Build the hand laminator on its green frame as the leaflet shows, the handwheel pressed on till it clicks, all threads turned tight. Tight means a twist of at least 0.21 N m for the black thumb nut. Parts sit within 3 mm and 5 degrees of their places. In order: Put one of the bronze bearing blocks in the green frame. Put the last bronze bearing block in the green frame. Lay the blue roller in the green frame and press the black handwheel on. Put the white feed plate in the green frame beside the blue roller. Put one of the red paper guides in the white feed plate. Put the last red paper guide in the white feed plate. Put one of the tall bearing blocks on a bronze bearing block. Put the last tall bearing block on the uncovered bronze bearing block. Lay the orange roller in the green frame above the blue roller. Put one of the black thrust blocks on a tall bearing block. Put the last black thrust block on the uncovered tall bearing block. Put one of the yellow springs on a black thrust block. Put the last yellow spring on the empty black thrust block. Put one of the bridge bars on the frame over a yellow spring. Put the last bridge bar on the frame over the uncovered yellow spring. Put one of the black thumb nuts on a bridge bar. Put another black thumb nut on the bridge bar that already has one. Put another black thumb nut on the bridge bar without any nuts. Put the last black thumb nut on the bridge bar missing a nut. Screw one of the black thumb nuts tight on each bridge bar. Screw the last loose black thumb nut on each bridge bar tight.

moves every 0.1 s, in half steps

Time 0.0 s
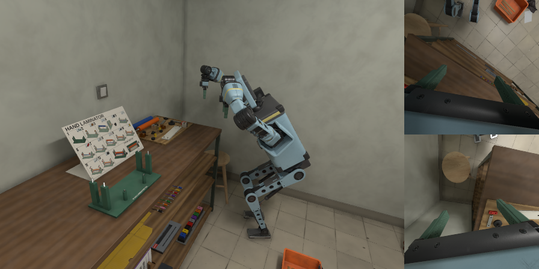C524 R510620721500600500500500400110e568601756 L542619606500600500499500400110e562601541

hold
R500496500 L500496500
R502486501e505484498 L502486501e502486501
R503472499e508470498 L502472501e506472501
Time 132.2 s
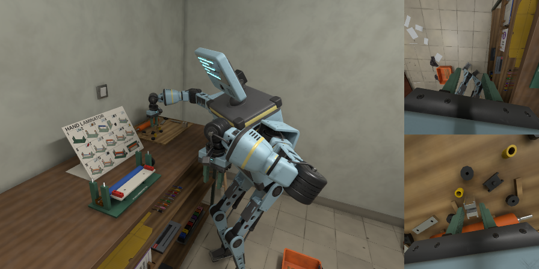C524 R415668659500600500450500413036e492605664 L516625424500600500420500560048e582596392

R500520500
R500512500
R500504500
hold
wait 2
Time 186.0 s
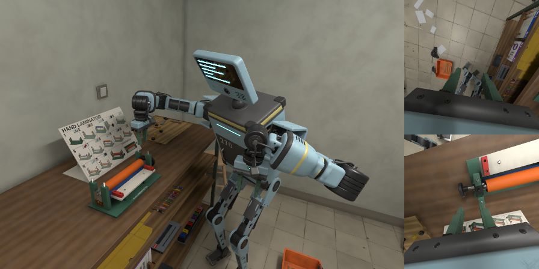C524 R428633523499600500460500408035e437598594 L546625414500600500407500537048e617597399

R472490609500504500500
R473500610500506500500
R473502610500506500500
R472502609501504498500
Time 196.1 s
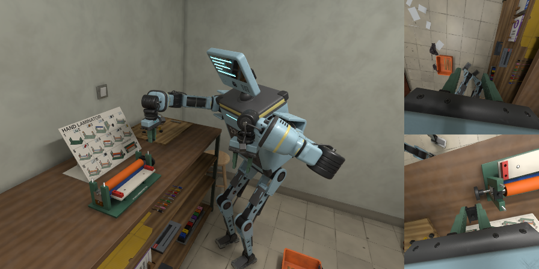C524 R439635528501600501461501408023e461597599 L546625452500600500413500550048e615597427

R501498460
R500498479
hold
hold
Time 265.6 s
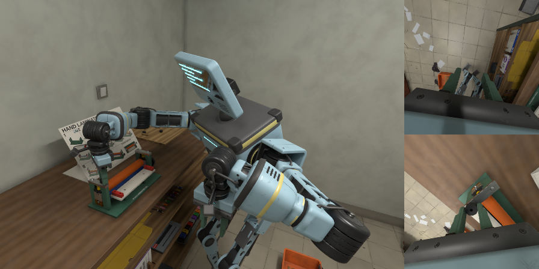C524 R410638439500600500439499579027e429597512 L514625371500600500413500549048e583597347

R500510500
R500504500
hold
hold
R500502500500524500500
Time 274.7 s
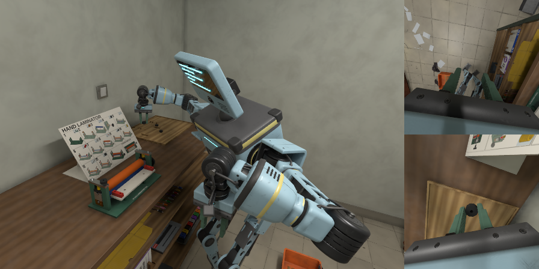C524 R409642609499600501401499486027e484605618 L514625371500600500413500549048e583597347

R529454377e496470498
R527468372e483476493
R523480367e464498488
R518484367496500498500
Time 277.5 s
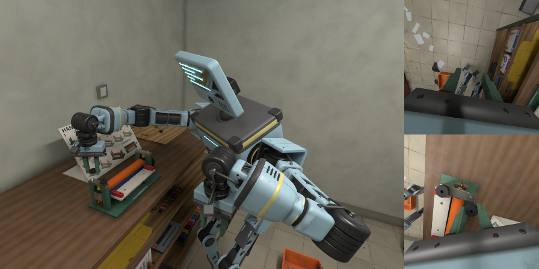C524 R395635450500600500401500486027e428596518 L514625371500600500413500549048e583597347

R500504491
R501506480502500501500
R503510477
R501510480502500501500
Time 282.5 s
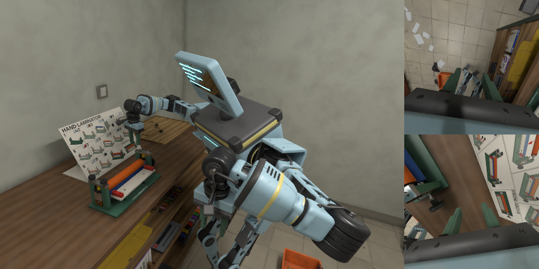C524 R413647545499600500417500556045e457604604 L514625371500600500413500549048e583597347

R516524603503486499500
R516522594500486500500
R513518582500488500500
R510514562500490500500
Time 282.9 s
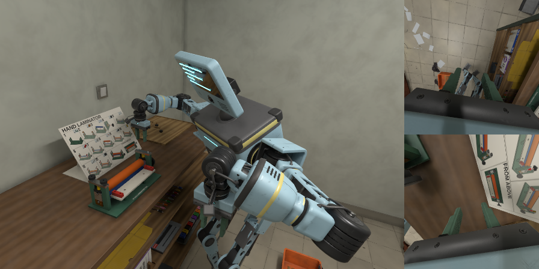C524 R416652564500600500412500547045e473603613 L514625371500600500413500549048e583597347

R505510541500494500500e527506512
R501504519
R500500504
R500500500
hold
B499499500
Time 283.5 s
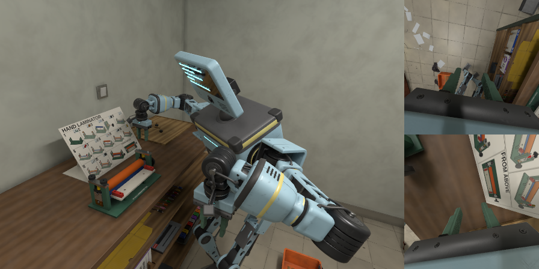C524 R417652568499600500411500546045e477604615 L514625371500600500413500549048e583597347

B495496497
B488489492
B480481486
R502502508500500500500 B472475481
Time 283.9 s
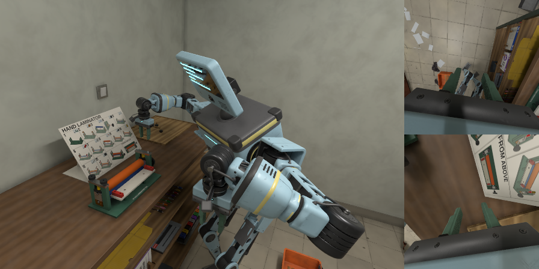C524 R420652576500600500412499548045e481604623 L513625377500600501414500551048e582597352

B467471478
B465469477
R501498498 B466469477
B469472479
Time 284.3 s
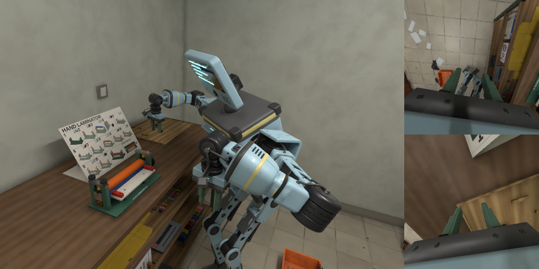C524 R433652604500600500415500553045e497604646 L512625400500600500418500557048e579597369

B474477482
R499500497 B481483487
B489490492
hold
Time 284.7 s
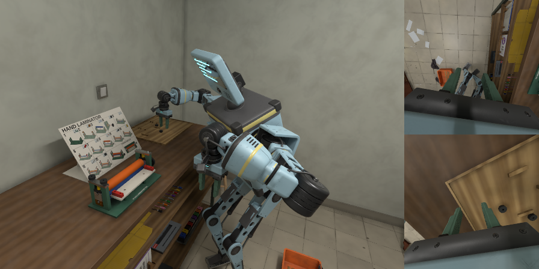C524 R441652621499600500418500557045e507604660 L512624413500600500420500560048e577597380

hold
hold
hold
hold
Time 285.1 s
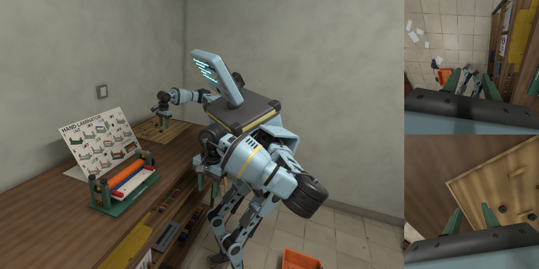C524 R441652620500600500418499557045e507604659 L512625412500600500420500560048e577597380

hold
hold
hold
R494502515500498500500
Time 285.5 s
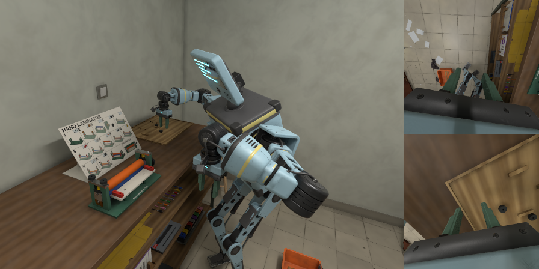C524 R441652620500600500418500557045e507604660 L512625412500600500420500560048e577597380

R485504533500494500500
R475506555500490500500
R467508571500488500500
R461510586500486500500
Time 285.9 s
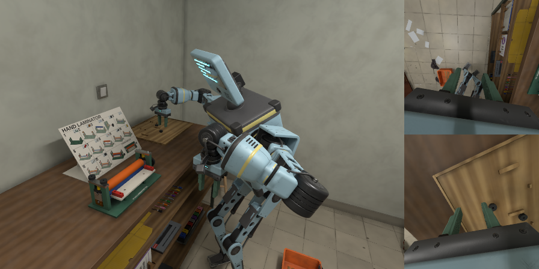C524 R436654631500600500414500552045e507603660 L512625412500600500420500560048e577597380

R457512595500484500500
R455514598502484501500
R456514596502484501500e474506493
R456514596500484500500e463510489
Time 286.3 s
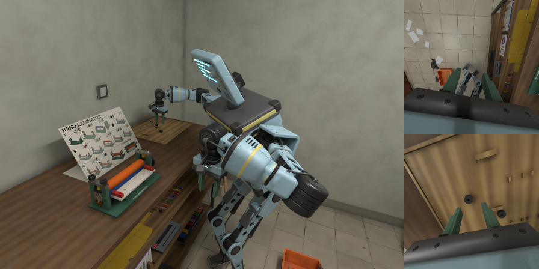C524 R427657652500600500409500541045e504604659 L512625413500600500420500560048e577597380

R456516596500484500500
R459516589502484501500
R464514576502486501500
R473510556502490501500
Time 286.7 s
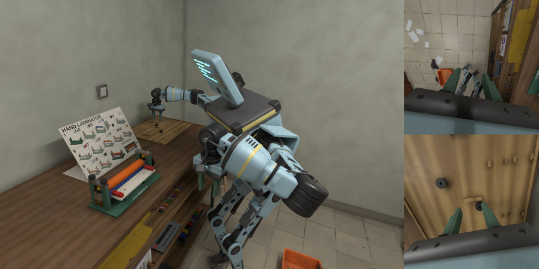C524 R419660671500600499405501530045e494605655 L512625413500600500420500560048e577597380

R481506535502494501500
R491502518
hold
hold
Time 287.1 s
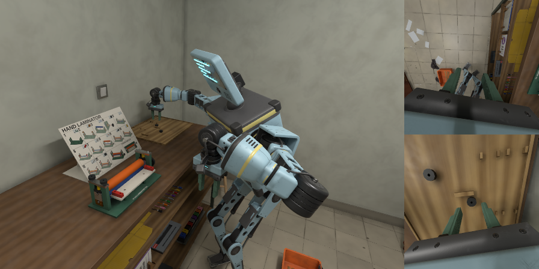C524 R416661676500600500404500528045e490605653 L512625413500600500420500560048e577597380

hold
R501512503503500499494
R503524504
R501536503
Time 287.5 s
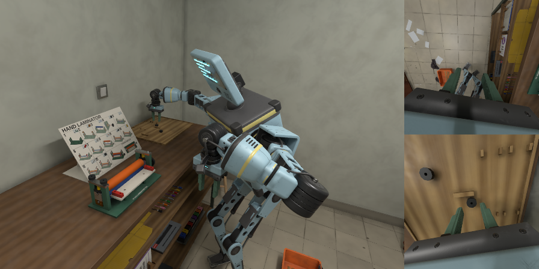C524 R417664676500600501404500528039e490605653 L512625413500600500420500560048e577597380

R503542504
R501540503
R499532502
R498524499
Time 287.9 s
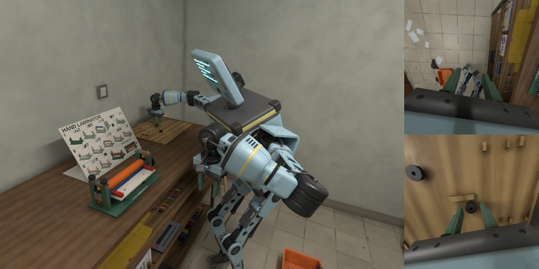C524 R417672677500600501404500528039e489606653 L512625413500600500420500560048e577597380

R500518500
R500510500
hold
hold
hold
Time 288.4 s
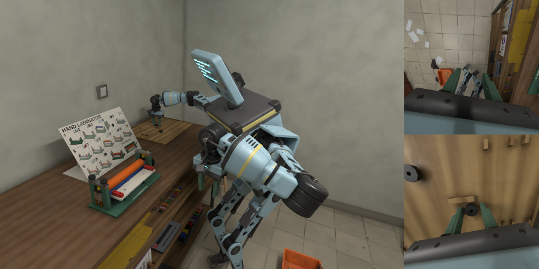C524 R417674677500600501404500528039e489607653 L512625413500600500420500560048e577597380

R500498500500500500461
hold
hold
hold
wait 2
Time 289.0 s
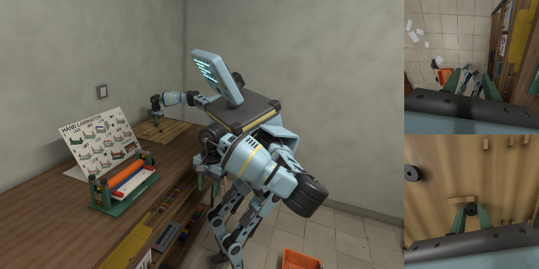C524 R417674677500600501404500528027e489607653 L512625413500600500420500560048e577597380

R500484500
R499466497
R501448480
R499438459500502500500
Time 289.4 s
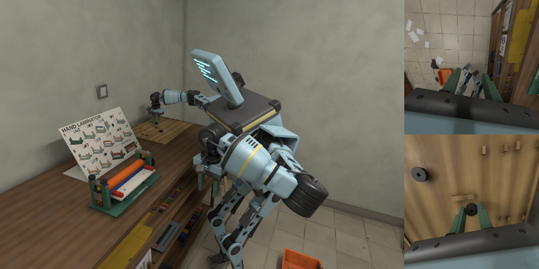C524 R417667675500600501404500528027e490606653 L512625413500600500420500560048e577597380

R496444423
R494456392498502499500
R497466378498502499500
R498470375
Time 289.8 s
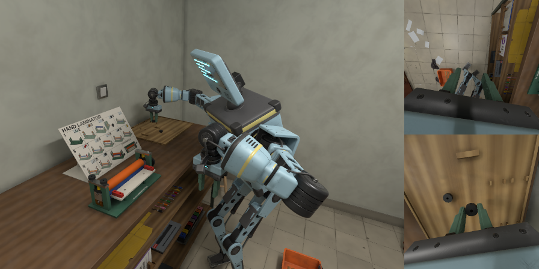C524 R415657655500600501404500529027e492604654 L512625412500600500420500560048e577597380

R499472373498502499500
R502472372498504499500
R505472371
R507472372
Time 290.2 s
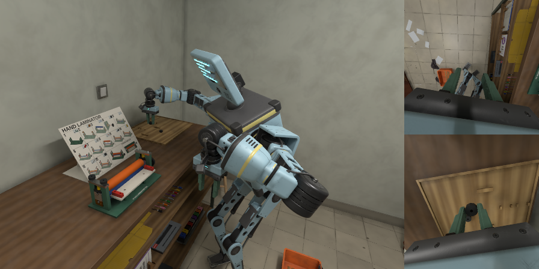C524 R416650627500600501405500531027e488604652 L512625413500600500420500560048e577597380

R508472373497502501500
R512474375e454494471
R515476374498502499500e450488467
R516476375500504500500
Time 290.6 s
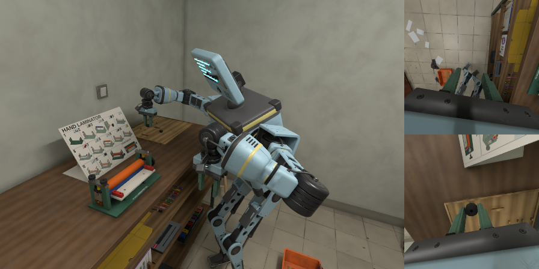C524 R417645604500600500405500532027e478603646 L512624413500600500420500560048e577596380

R521478375
R523476374498502499500
R525478375498502499500
R527480376498502499500e444486434
